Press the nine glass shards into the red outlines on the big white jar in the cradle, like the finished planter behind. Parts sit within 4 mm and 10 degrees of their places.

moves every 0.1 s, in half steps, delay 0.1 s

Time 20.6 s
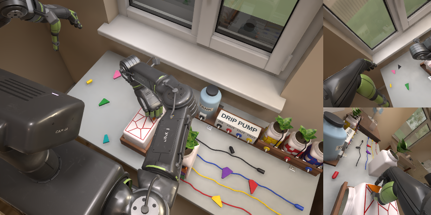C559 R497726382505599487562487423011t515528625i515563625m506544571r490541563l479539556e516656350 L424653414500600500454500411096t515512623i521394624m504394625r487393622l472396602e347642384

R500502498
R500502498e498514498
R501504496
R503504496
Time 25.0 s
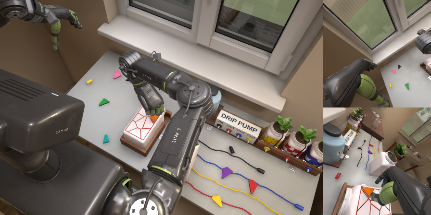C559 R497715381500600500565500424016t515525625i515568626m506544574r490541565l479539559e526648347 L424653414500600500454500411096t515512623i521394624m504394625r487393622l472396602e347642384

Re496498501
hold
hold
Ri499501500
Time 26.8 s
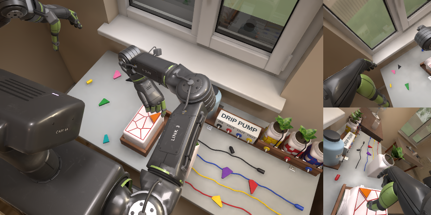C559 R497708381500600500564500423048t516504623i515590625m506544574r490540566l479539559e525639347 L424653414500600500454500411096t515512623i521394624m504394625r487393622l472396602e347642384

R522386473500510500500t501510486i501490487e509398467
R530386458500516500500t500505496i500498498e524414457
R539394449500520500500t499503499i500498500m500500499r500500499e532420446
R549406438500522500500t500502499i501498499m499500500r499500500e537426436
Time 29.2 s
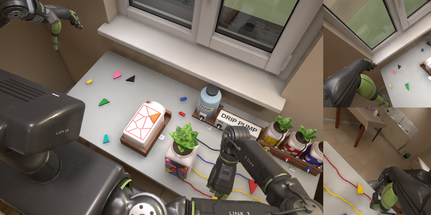C559 R554729308500600500470500405022t516522607i517573607m506544574r490540566l479539560e574646271 L424653414500600500454500411096t515512623i521394624m504394625r487393622l472396602e346642384

R503592492e497550522
R499572496e497536522
R498552498
R498524500502500498500
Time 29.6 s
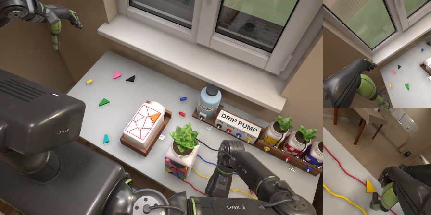C559 R555750306499600500468499405022t516522607i517573607m506544574r490540566l479539560e574656276 L425653414500600500454500411096t515512623i521394624m504394625r487393622l472396602e346642384

R498504500
hold
hold
hold
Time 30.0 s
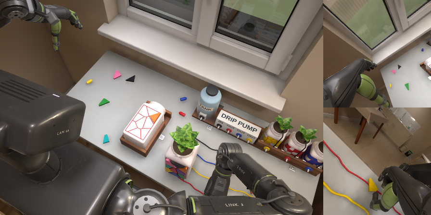C559 R555753306500600500468500405022t516522607i517573607m506544574r490540566l479539560e574657277 L424653414500600500454500411096t515512623i521394624m504394625r487393622l472396602e346642384

hold
R498498500
hold
R498498500
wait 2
R500500500
R500504500
R500508498
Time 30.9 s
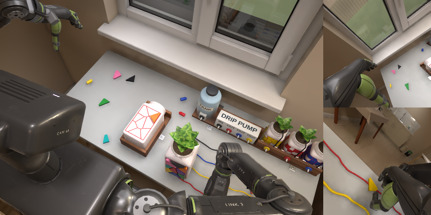C559 R555753307500600500468500405022t516522607i517573607m506544574r490540566l479539560e574657278 L424653414500600500454500411096t515512623i521394624m504394625r487393622l472396602e346642384

R500510498
R500510498500502500500
R500510500
R500508500
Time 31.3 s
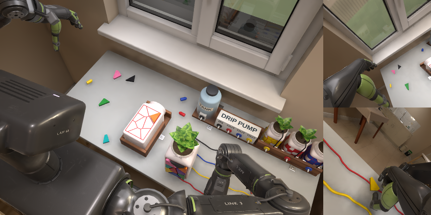C559 R555756307500600500467500405022t516522607i517573607m506544574r490540566l479539560e574659279 L424653414500600500454500411096t515512623i521394624m504394625r487393622l472396602e346642384

R498506498
R496506497
R496508497
R496508497
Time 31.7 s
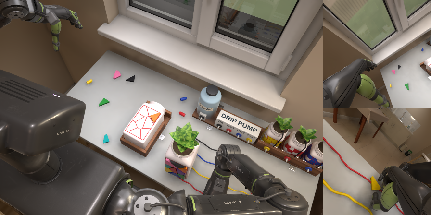C559 R555758307500600500467500405022t516522607i517573607m506544574r490540566l479539560e573660279 L424653414500600500454500411096t515512623i521394624m504394625r487393622l472396602e346642384

R496506497
R496506497
R496506497
R497506495
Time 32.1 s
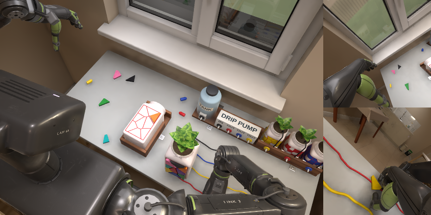C559 R555760306500600500467500405022t516522607i517573607m506544574r490540566l479539560e573661280 L424653414500600500454500411096t515512623i521394624m504394625r487393622l472396602e346642384

R497506495
R500498498i500500501
hold
hold
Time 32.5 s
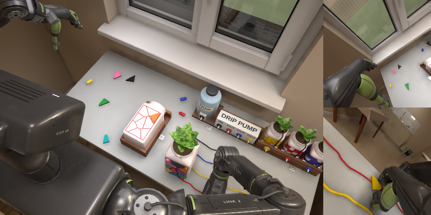C559 R554760306500600500467500405022t516521607i517572607m506544574r490540566l479539560e573661280 L424653414500600500454500411096t515512623i521394624m504394625r487393622l472396602e346642384

hold
hold
Ri499501501
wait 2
Rt501503500i500498501
Rt501505500i501495500
hold
R500502500500500500500i500495500
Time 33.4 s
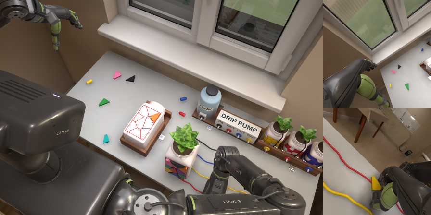C559 R554760306500600500467500405018t517524607i517570608m506544574r490540566l479539560e573661280 L424653414500600500454500411096t515512623i521394624m504394625r487393622l472396602e346642384

Rt500502500i500495500
hold
Rt500502500i500495501
R498500498t500503500i500500501
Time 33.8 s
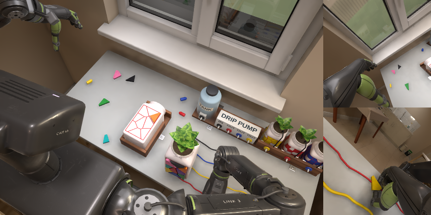C559 R554760306500600500467500405012t517527607i518565608m506544574r490540566l479539560e573661281 L424653414500600500454500411096t515512623i521394624m504394625r487393622l472396602e346642384

Rt500501499i500499499m500500499r500500499l500500499
Ri500499499m500500497r500500497l500500497
Rt500502499i500497499
Rm500500497r500500497l501500497
Rm500500497r500500497l501501498
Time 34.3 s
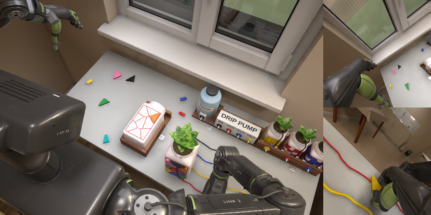C559 R554760306500600500467500405011t517528606i518564607m506544572r490540564l478539557e573661281 L424653414500600500454500411096t515512623i521394624m504394625r487393622l472396602e346642384

hold
hold
R500486498
R500468498
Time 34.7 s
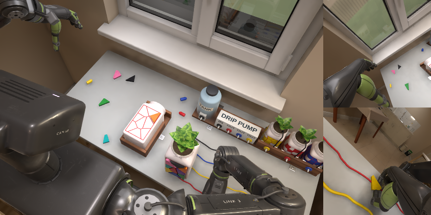C559 R554760306500600500467500405011t517528607i518564607m506544569r490540561l479540555e573661281 L424653414500600500454500411096t515512623i521394624m504394625r487393622l472396602e346642384

R498444500
R498424502
R495402503500502500500
R493388505500504500500
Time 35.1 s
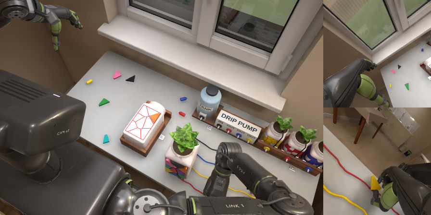C559 R554749306500600500467500405010t517528607i518564608m506544569r490540561l479540555e574656276 L424653414500600500454500411096t515512623i521394624m504394625r487393622l472396602e346642384

R489382509500506500500
R484380512498508500500
R478382515498510500500e499464490 Le500500500
R473382521498512500500
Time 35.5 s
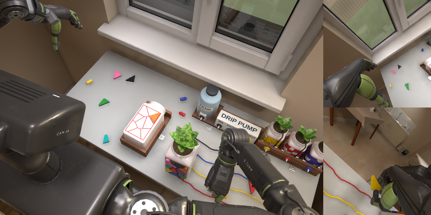C559 R552725308500600500463501407010t517528607i518564608m506544569r490540561l479540555e574649268 L424653414500600500454500411096t515512623i521394624m504394625r487393622l472396602e346642384

R468386526498514502500
R464388529500516502500
R457392535500520500500
R450396540500524500500e497460538
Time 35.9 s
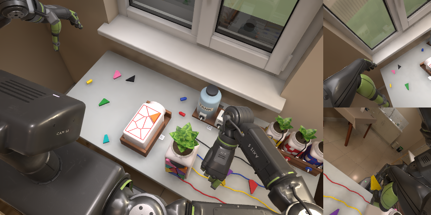C559 R546701314500600500454500411010t517528607i518564608m506544569r490540561l479540555e574642269 L424653414500600500454500411096t515512623i521394624m504394625r487393622l472396602e346642384

R441404546498526500500e496454548
R436412552498528502500e493456554
R430422557500532502500e488458557
R425432560500536500500e484458558
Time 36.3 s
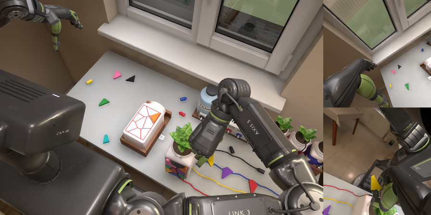C559 R534680323500600500439500421010t517528607i518564608m506544569r490540561l479540555e573633278 L424653414500600500454500411096t515512623i521394624m504394625r487393622l472396602e346642384

R419446564500538500500e481462562
R414460569500538502500e477462565
R412476571502540502500e475470563
R411492573502542500500
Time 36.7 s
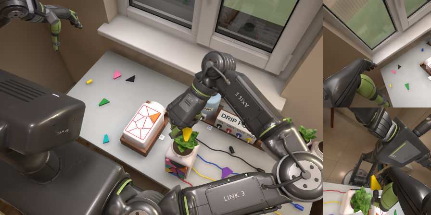C559 R517669337500600499420500440010t517528607i518564608m506544569r490540561l479540555e569624291 L424653414500600500454500411096t515512623i521394624m504394625r487393622l472396602e346642384

R414510571502542500500
R414526569502540502500
R418544566502538502500
R425560562502536500500
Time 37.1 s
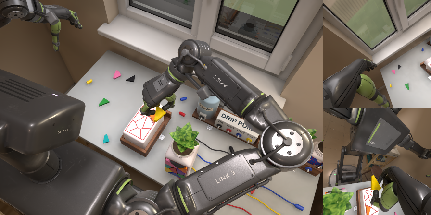C559 R498670353500600499406500467010t517528607i518564608m506544569r490540561l479540555e563621305 L424653414500600500454500411096t515512623i521394624m504394625r487393622l472396602e346642384

R432576557502532500500
R439588550502528500500
R448598541502524502500e470526555
R457606535502522502500e473534551
